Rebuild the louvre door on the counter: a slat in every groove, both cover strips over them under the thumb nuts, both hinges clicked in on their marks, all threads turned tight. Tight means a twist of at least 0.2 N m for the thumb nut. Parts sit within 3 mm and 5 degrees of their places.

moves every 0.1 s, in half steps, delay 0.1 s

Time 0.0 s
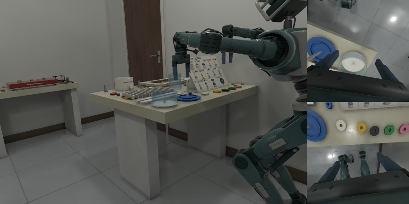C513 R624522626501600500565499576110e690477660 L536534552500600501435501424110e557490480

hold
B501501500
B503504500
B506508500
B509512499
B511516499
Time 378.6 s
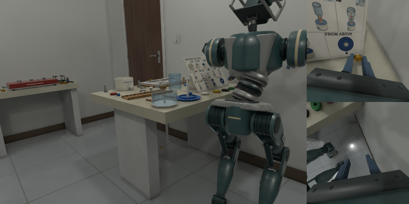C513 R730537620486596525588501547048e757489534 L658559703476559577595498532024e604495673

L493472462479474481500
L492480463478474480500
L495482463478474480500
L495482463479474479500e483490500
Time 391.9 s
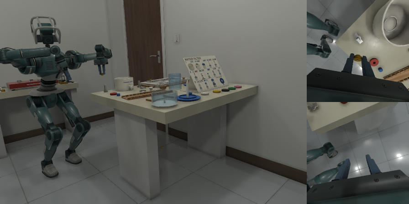C513 R345537635524596516554501416048e261489602 L386536714500600499597499474024e385493789

hold
hold
hold
hold
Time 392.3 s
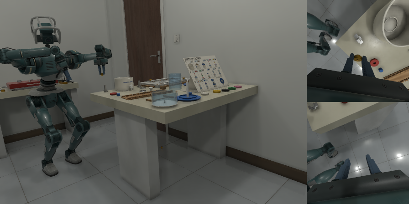C513 R345537635524596516554501416048e261489602 L385536714500600499597499474024e385493789

B500501501
B501503507
B503507517
B504511529
B506516539
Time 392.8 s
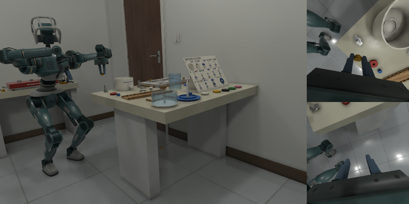C513 R348537638524596517556501417048e265489603 L387536717501600499597499476024e385493792

B507520548
B508524556
B508527564
B509529571
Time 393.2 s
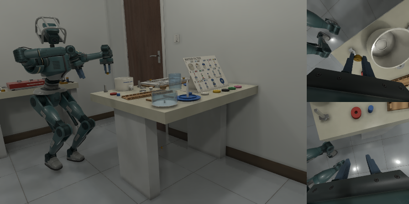C513 R366537654521596520566501425048e289489609 L394536739501600499599499490024e382493813

B510531576
B510533579
B510534582
B510534584
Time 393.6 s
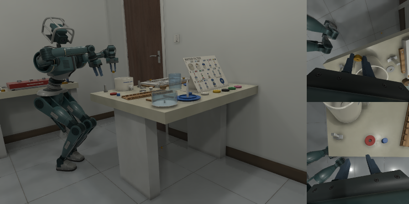C513 R391537686516596524581501441048e325489625 L400536774501600499599499511024e372493844

B510534583
B510534580
B510532577
B510530573
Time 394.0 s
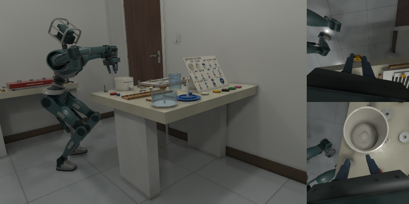C513 R409537727510596527593501462048e360489651 L397536815501600500594499535024e353493876

B509527568
B508525561
B507522552
B506518543
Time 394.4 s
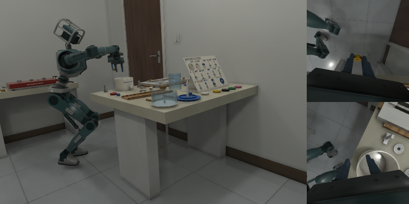C513 R417537763505596528598501481048e383489679 L387536847501600500585499553024e332493898

B505513533
B503509523
B502505512
hold
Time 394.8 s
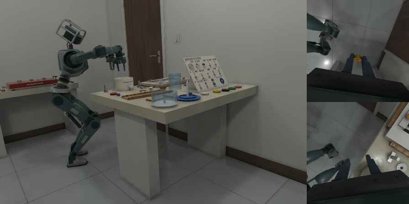C513 R418537782502596528600501492048e393489696 L380536863501600500579499561024e320493907

hold
hold
hold
hold
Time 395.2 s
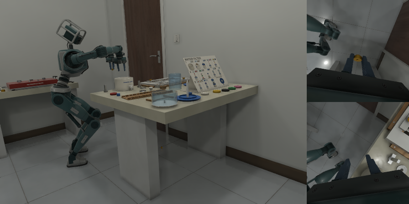C513 R418537783502596529600501492048e394489697 L379536863501600500579499562024e319493908

B502501498
B509504490
B518509480
B529514469
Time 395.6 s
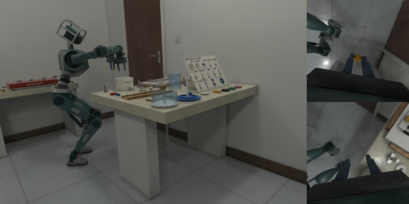C513 R419537783502596529600500490048e394489696 L382536863501600500580499560024e321493909

B538519459
B546522450
B552524443
B558526437
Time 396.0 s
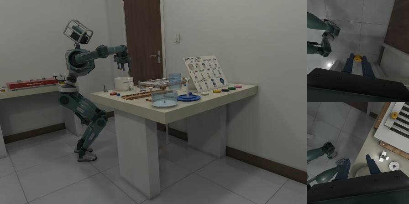C513 R433537779506596528598501478048e396489697 L406536864501600500587499550024e348493916

B561527433
B563528431
B564528430
B563528431
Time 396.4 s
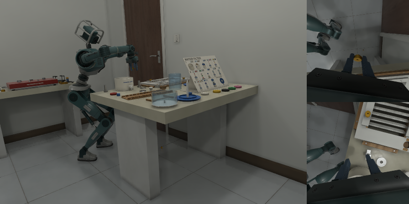C513 R452537770511596526591501459048e400489696 L443536858501600500595499532024e394493920

B559527435
B554525441
B547522448
B540518455
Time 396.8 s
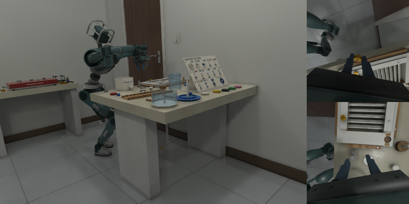C513 R469537758516596524582501443048e404489695 L476536847501600499599500514024e441493916

B532515464
B522511475
B512507486
hold
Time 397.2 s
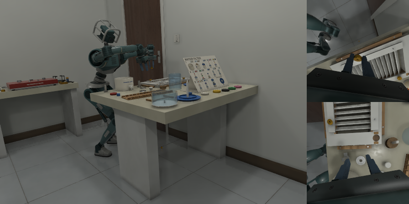C513 R476537751518596522577501436048e406489694 L491536838500600499600500505024e467493910

hold
hold
hold
hold
L510502502497492497500
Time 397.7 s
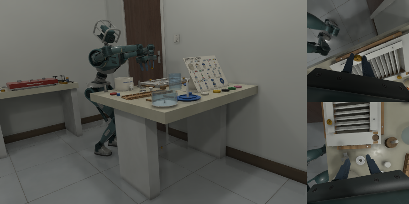C513 R476537751518596522576501436048e406489694 L491536838501600499600499504024e469493909

L521506504492484494500
L541514508486470491500
L556518509482460487500
L566522511478452483500
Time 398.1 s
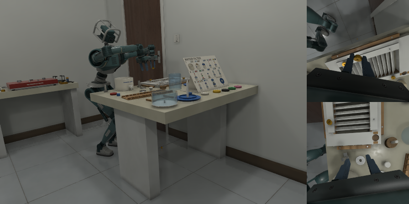C513 R476537751518596522576501436048e406489694 L496537839505600494599496516024e467494912

L571522515476448481500
L571522515475446483500
L573522515475446483500
L573522515476448481500
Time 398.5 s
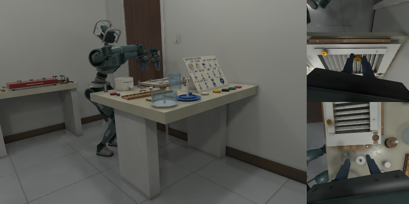C513 R476537751518596522576501436048e406489694 L510542842520596482585491551024e464498917

L572522516476448481500
L572522516475448483500e493510507
L573526518476448484500
L565534515480454486500
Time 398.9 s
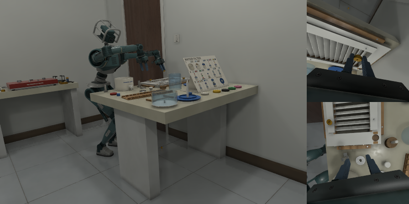C513 R476537751518596522576501436048e406489694 L526547845540589478558494581024e462502920

L552542511485464487500
L535538505490480490500
L517530500496492496500
L506518500
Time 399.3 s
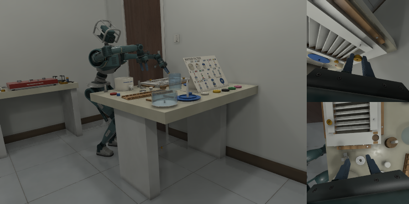C513 R476537751518596522576501436048e406489694 L537554847553582480535500594024e463505918

L503508500
L500502500
hold
hold
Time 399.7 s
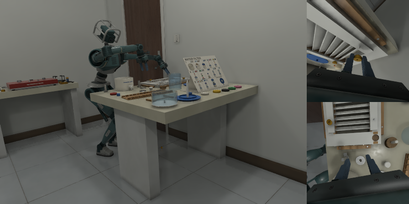C513 R476537751518596522576501436048e406489694 L538557847553582480535501594024e463506918

hold
L500500500
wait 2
L496508501
L491516503
L491524506
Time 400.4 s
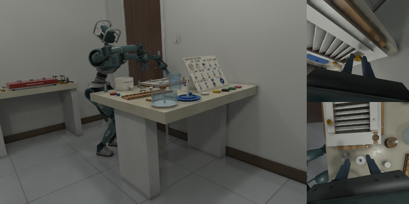C513 R476537751518596522576501436048e406489694 L538558847553582480535501594024e463506918

L493524504
L496522501499500501500
L500516500
L500512500
